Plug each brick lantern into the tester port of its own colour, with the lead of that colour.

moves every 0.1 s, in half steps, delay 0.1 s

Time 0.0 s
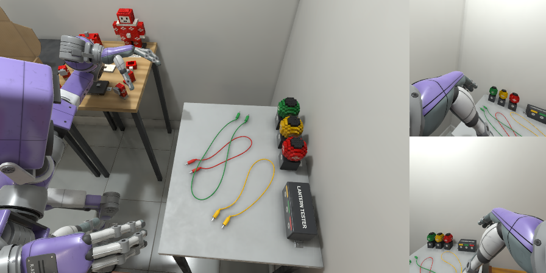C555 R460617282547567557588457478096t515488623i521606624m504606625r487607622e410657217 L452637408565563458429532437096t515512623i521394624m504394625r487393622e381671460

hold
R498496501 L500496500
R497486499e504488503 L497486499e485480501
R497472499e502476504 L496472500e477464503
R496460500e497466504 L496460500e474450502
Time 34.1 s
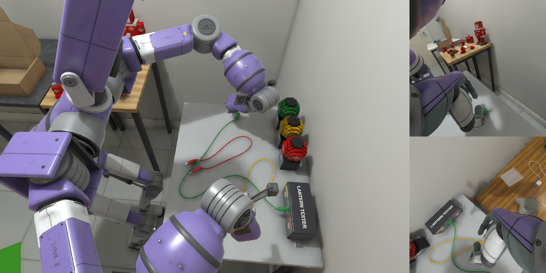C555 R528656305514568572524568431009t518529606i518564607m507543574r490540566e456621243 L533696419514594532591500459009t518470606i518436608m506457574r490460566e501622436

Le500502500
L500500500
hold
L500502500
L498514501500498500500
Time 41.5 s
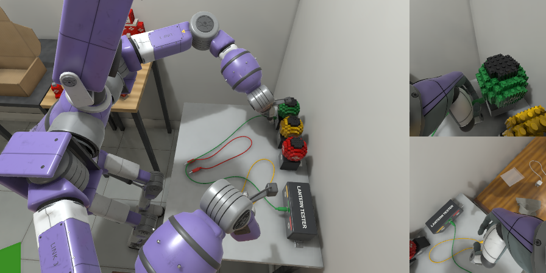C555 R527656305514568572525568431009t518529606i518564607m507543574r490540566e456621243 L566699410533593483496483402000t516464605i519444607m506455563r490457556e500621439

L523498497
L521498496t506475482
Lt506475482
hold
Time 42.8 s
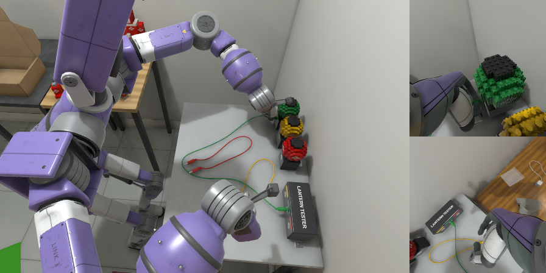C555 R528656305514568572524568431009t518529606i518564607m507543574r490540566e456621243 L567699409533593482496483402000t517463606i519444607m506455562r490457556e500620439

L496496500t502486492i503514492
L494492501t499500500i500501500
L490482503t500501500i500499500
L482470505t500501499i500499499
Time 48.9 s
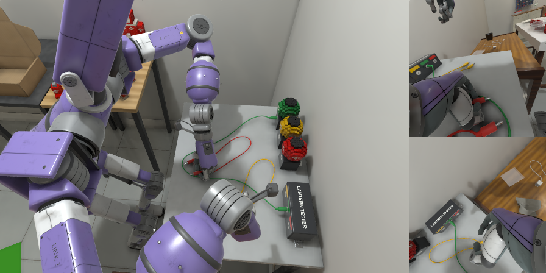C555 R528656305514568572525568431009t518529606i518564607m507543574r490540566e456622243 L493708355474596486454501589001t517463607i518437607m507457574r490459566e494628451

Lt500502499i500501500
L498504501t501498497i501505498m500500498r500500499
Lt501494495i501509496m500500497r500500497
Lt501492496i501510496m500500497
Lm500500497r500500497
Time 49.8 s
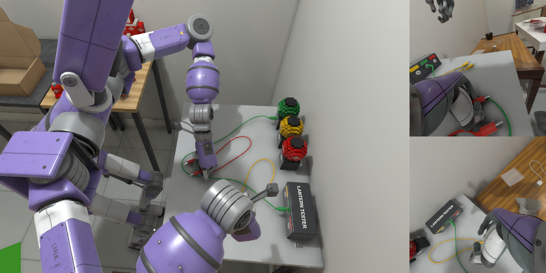C555 R528656305514568572525568431009t518529606i518564607m507543574r490540566e456622243 L493708355474596486454500589000t518462605i518440606m507457568r490459560e494629450

Lm500500497r500499497
hold
L499498503i502509497m500499498r500499498
L499486503
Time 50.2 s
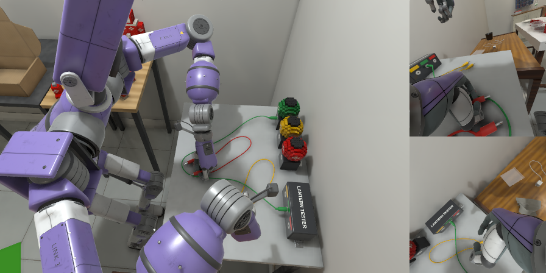C555 R528656305514568572525568431009t518529606i518564607m507543574r490540566e456622243 L493708355474596486454500589000t518462605i518440606m507456565r490458557e494628451

L498472501500498500500
L500460500500494500500t501491495m500499499r500499499e496472509
L500448500501488502500e494466510
L500430500501482502500
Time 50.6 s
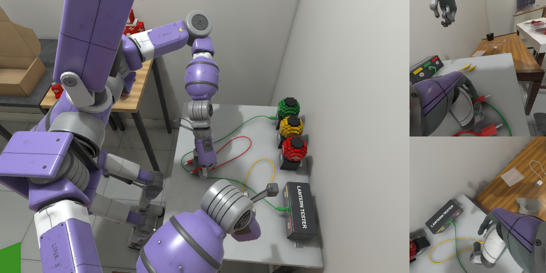C555 R528656305514568572525568431009t518529606i518564607m507543574r490540566e456622243 L493701355474595485451500587000t518462605i519441607m507455563r490457556e493623452

L505422502501474502500
L516430505500460504500
L529452508501448506500
L540480509501442506500
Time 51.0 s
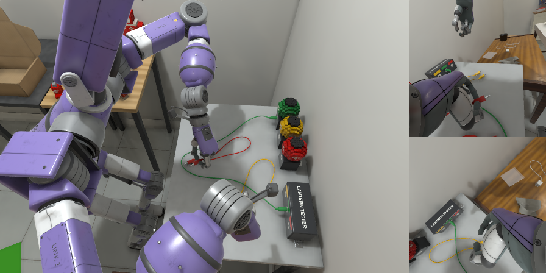C555 R527656305514568572525568431009t518529606i518564607m507543574r490540566e456622243 L496686356476595480431498572000t518462605i519441607m507455563r490457556e490619457

L545500509500440504500e506514495
L547506510502440504500
L547506510503438505500
L546506511501438506500
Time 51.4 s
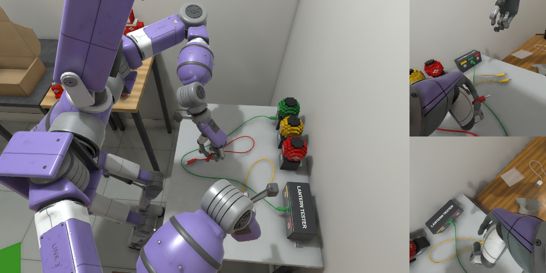C555 R528656305514568572525568431009t518529606i518564607m507543574r490540566e456622243 L506685358484594471406494534000t518462605i519441607m507455563r490457556e492623454

L545506509500440504500
L545506509502440504500
L543504510502440504500e525500456
L545506509500436504500
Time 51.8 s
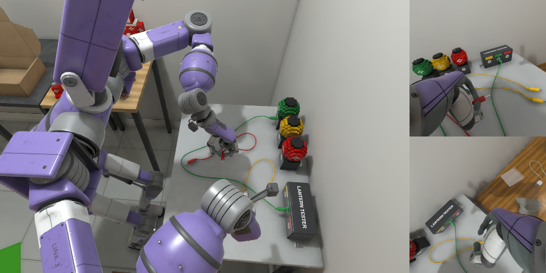C555 R528656305514568572525568431009t518529606i518564607m507543574r490540566e456622243 L516686360495594467401490488000t518462605i519441607m507455563r490457556e497625446

L545506509500438504500
L542506508499438503500
L542504508499438503500
L542504508499438503500
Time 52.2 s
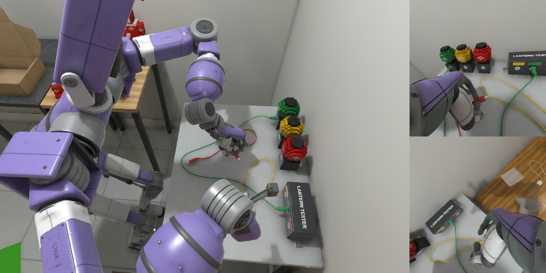C555 R528656305514568572525568431009t518529606i518564607m507543574r490540566e456622243 L527687362508594467418487444000t518462605i519441607m507455563r490457556e502627436

L542506508499440503500
L541506506497438504500
L541506506497438504500e512504449
L543508505499440503500e512478444
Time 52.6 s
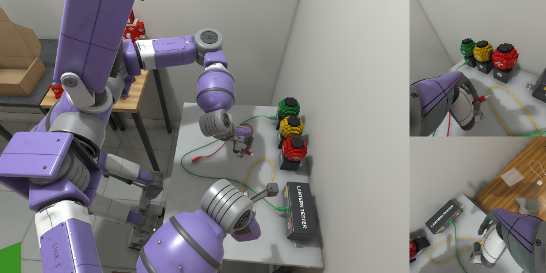C555 R528656305514568572525568431009t518529606i518564607m507543574r490540566e456622243 L536688364520594472453484413000t518462605i519441607m507455563r490457556e504630426

L545510504499446503500e511470443
L546518502499458503500e507492456
L546528502501470502500
L545534500500480500500
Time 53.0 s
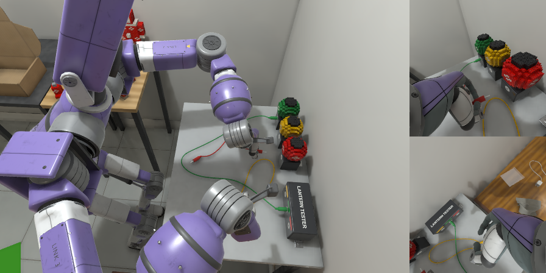C555 R528656305514568572525568431009t518529606i518564607m507543574r490540566e456622243 L546692365526594480489483402000t518462605i519441607m507455563r490457556e506628416

L541532497499488498500
L532528497500492500500
L524520499500494500500
L513512498
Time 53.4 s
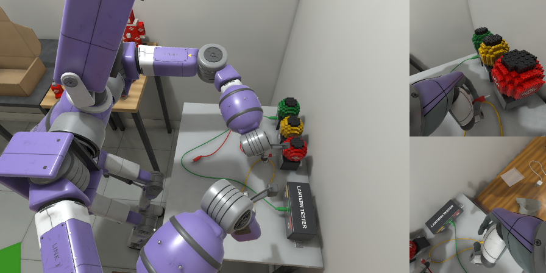C555 R528656305514568572525568431009t518529606i518564607m507543574r490540566e456622243 L555698365528595483498483401000t518462605i519441607m507455563r490457556e506632410

hold
hold
L504498503500504504500
L508498503500506509500
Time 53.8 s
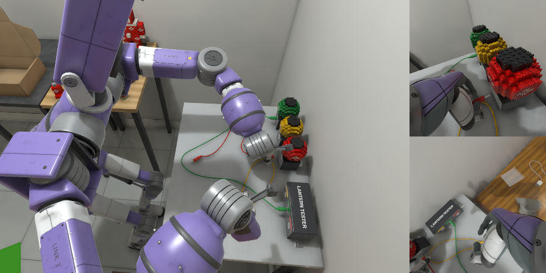C555 R528656305514568572525568431009t518529606i518564607m507543574r490540566e456622243 L556700364528595483498483402000t518462605i519441607m507455563r490457556e506632409

L510498502501506511500
L509498500501504511500
L509498500500502509500
L509500500500502504500
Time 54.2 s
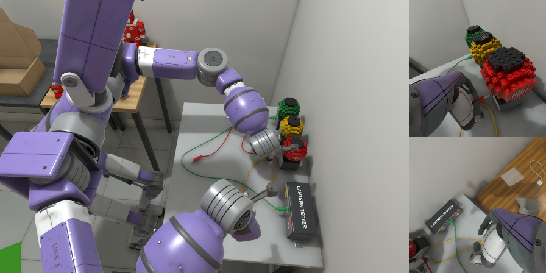C555 R528656305514568572525568431009t518529606i518564607m507543574r490540566e456622243 L558699365519597482496483402000t518462605i519441607m507455563r490457556e506632407

L509500500
L508500498
L506500499
hold
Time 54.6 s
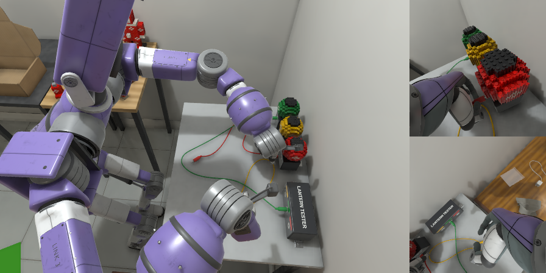C555 R528656305514568572525568431009t518529606i518564607m507543574r490540566e456622243 L559699365518597482496483402000t518462605i519441607m507455563r490457556e506632406

hold
L504500498t501488493i501511493
L507500496t503480487i503519487m500501501r500500501
L512500496t504475481i505523482
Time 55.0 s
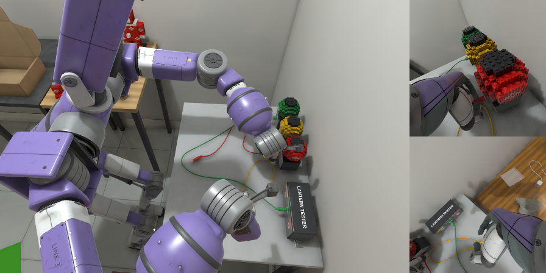C555 R527656305514568572525568431009t518529606i518564607m507543574r490540566e456622243 L560699364518597482496483402000t517462605i518441607m507455563r490457556e506632405

L514500497
L515500499t505475482i506524482m500499499
L515500499r500500499
L518498500i506525482
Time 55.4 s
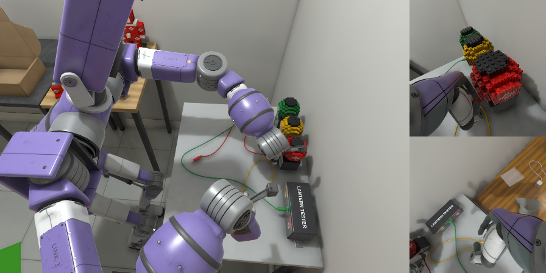C555 R527656305514568572525568431009t518529606i518564607m507543574r490540566e456622243 L561699364518597482496483402000t516460605i518441607m507455563r490457557e506633403

L520500499
L520500499
L520498499
hold
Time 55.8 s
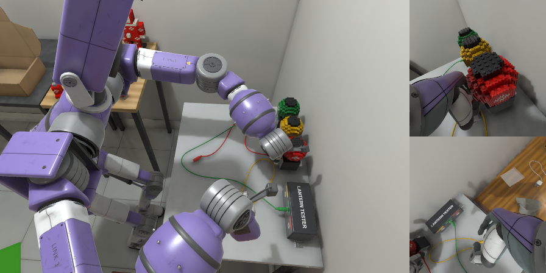C555 R527656305514568572525568431009t518529606i518564607m507543574r490540566e456622243 L563699364518597482496483402000t515460605i518440607m507455563r490457556e506633401

hold
hold
L509500500
L503498501
L498498501
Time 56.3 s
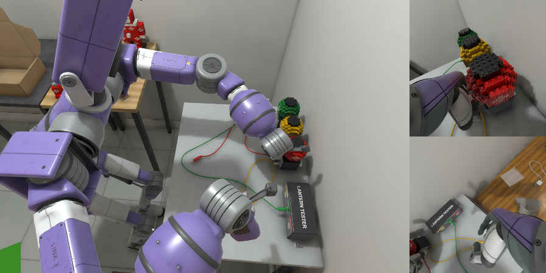C555 R527656305514568572525568431009t518529606i518564607m507543574r490540566e456622243 L563699364518597482496483402000t514460605i518440607m507455563r490457556e506633402

L496498500
L496498500
hold
hold
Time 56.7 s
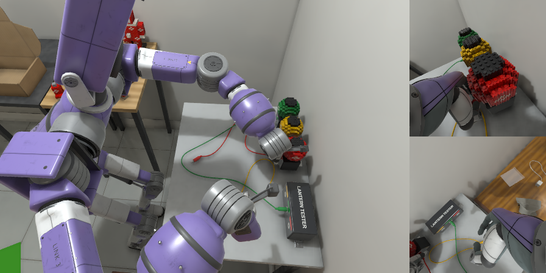C555 R528656305514568572525568431009t518529606i518564607m507543574r490540566e456622243 L563699364518597482496483402000t516460605i518440607m507455563r490457556e506633403

R498500483 L497496499t503486491i503514492
R495500464 L496492500t499500500i500501500
R494500449 L490480503t500501500i500499500
R494502438 L484466504t500501500i500499500
